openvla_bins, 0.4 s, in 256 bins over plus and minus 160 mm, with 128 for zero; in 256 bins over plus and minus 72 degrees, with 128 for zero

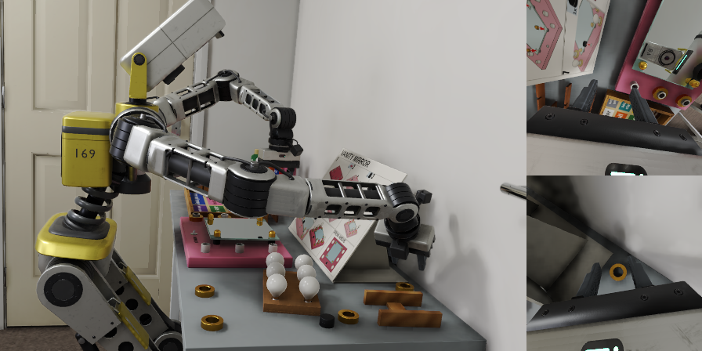R 317 186 1117, 29 64 71, 85 16 -50, 48. L 36 45 1462, -9 98 18, -95 -2 -31, 58. Base. Camera 430, 8 -98 -18

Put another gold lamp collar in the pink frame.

126 150 132 128 132 129 111 128 128 128 128 128 128 134 128 128 128
